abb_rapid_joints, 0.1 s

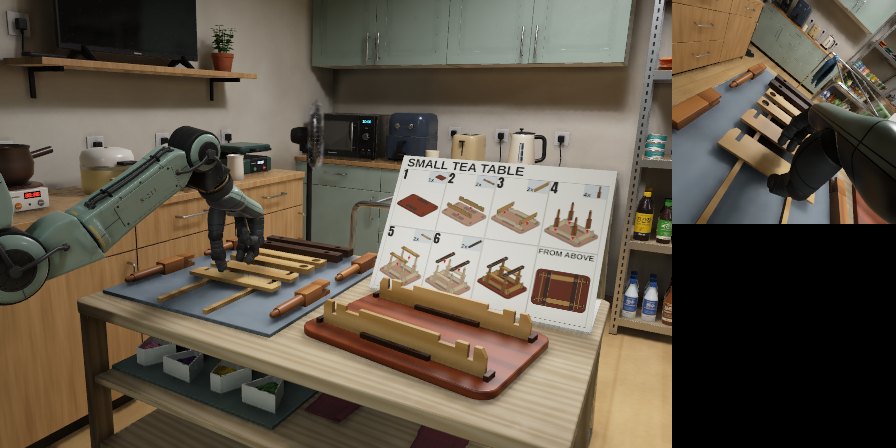R joints 20 9 112 8 -84 -12, 591 -135 64, 0 0 -100, 99 -11 0, 50, tips 20 21 148, 30 90 150, 8 90 150, -13 48 79. Torso joints 655. Base. Camera -320 -729 381, 90 37 -22, 38 -92 2
MoveAbsJ [20.0,8.6,111.9,8.4,-84.4,-11.9], vmax, fine, tool0;
g_MoveTo 49.9;
Set_thumb [19.5,21.3,148.2];
Set_index [30.5,90.3,149.6];
Set_middle [7.7,90.3,149.8];
Set_ring [-13.4,48.4,79.3];
Set_torso [654.8];
Set_base [0.0,0.0,0.0];

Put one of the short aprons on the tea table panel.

MoveAbsJ [20.2,8.5,111.9,8.6,-84.0,-12.0], vmax, fine, tool0;
Set_thumb [19.6,21.8,148.2];
Set_ring [-13.4,48.5,78.6];
Set_base [0.1,0.0,0.0];
